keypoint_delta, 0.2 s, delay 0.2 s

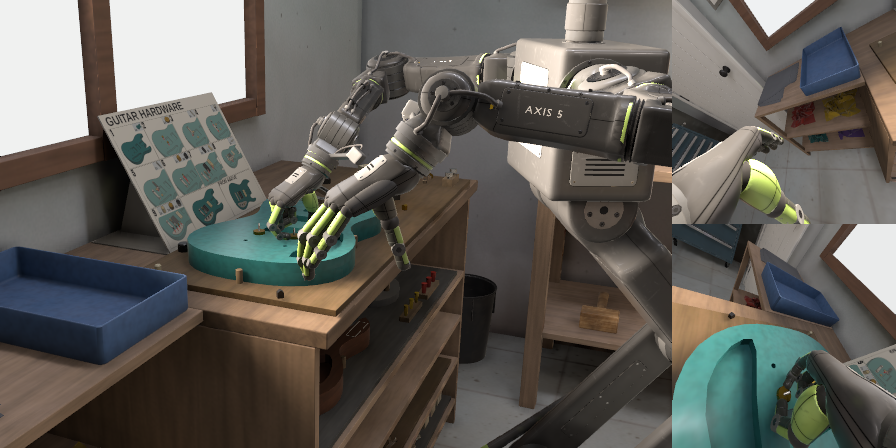R -74 444 1349, 1 100 -1, -87 0 -49, 7, tips 18 31 106, 18 62 108, 7 45 63, -10 42 56, -22 41 51. L 28 311 861, 0 100 0, 99 0 14, 96, tips 15 12 123, 21 -106 124, 4 -106 125, -13 -107 122, -28 -104 102. Base. Camera 496, 0 29 96, 100 -1 0

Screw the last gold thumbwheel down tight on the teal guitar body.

R500500500493500481504500521t501508497i502492495m500500500r500500500l500500501 L500500499500500501500500501 B500500500
